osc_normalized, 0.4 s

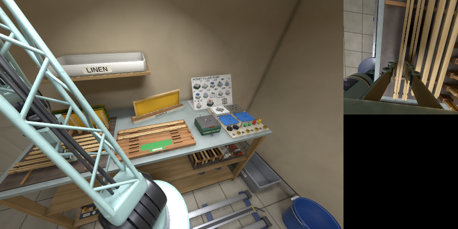R 390 -387 59, 0 0 -100, -2 -100 0, 25. Base. Head -106 37. Camera -44 126 629, -22 -77 -60, -96 27 0

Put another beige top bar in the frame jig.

[0.000, -0.001, -0.089, 0.001, 0.000, -0.014, 0.71, 0.000, 0.000, 0.000, 0.000, 0.000]
